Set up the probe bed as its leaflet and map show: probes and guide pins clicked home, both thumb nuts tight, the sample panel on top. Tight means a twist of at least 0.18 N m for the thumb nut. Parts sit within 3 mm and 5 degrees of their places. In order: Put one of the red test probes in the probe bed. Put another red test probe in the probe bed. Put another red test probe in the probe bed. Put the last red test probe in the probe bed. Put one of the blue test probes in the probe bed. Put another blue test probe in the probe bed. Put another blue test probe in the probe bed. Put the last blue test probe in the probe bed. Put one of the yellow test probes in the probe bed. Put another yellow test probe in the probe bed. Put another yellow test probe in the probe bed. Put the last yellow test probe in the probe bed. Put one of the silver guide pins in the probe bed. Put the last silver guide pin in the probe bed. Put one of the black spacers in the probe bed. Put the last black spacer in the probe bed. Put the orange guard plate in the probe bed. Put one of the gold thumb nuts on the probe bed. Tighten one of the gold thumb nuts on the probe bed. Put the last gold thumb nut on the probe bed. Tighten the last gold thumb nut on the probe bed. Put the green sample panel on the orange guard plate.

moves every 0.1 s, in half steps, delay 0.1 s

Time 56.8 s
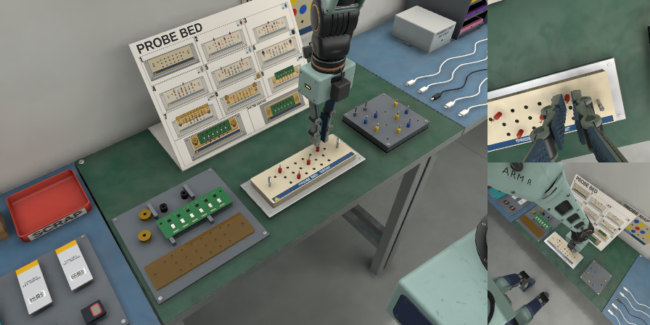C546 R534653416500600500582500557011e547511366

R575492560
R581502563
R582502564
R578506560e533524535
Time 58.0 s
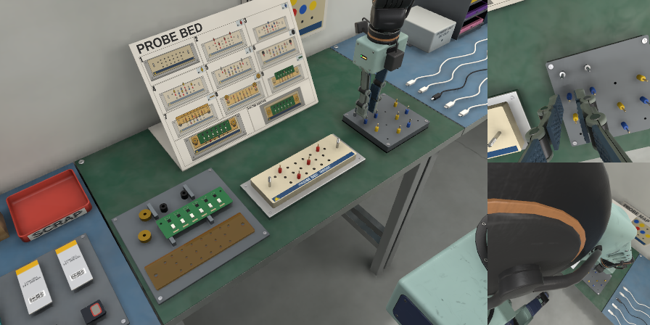C546 R565655440500600500582500557019e564520382

R501516499
R501528499
R500528500
R500522500
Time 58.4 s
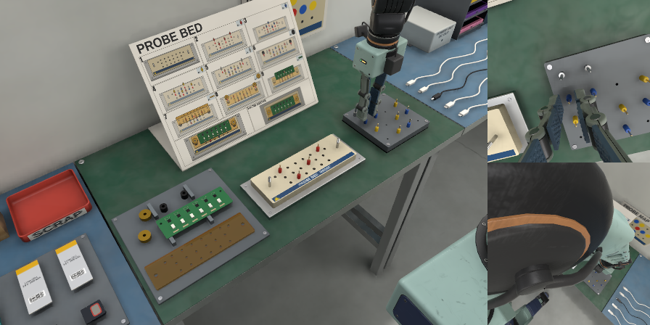C546 R565659440500600500582500557019e564522383

R499514499
hold
hold
R500498500500500500480
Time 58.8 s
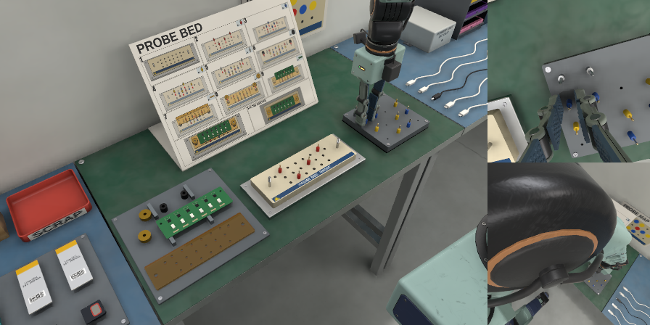C546 R565662440500600500582500557019e564524384

hold
hold
hold
hold
